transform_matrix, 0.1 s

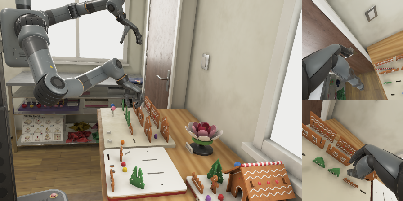R 507 -259 134, 1 0 -100, 97 -22 1, 20, tips 17 28 124, 25 65 125, 6 65 124, -13 40 66. L 606 36 428, 0 0 -100, -100 0 0, 96, tips 17 13 122, 29 -106 123, 6 -107 125, -18 -107 121. Base. Camera 28 -1312 513, 46 84 -29, 88 -46 8
right matrix: 0.223 0.975 0.007 0.507 0.975 -0.223 0.002 -0.259 0.004 0.007 -1.000 0.134; gripper: 0.020; thumb: 0.017 0.028 0.124; index: 0.025 0.065 0.125; middle: 0.006 0.065 0.124; ring: -0.013 0.040 0.066
left matrix: 0.000 -1.000 -0.001 0.606 -1.000 0.000 0.001 0.036 -0.001 0.001 -1.000 0.428; gripper: 0.096; thumb: 0.017 0.013 0.122; index: 0.029 -0.106 0.123; middle: 0.006 -0.107 0.125; ring: -0.018 -0.107 0.121
base: 0.000 0.000 0.000

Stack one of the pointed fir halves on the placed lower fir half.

right matrix: 0.248 0.969 0.007 0.503 0.969 -0.248 0.002 -0.234 0.004 0.006 -1.000 0.121
left matrix: 0.000 -1.000 0.000 0.606 -1.000 0.000 0.000 0.036 0.000 0.000 -1.000 0.428
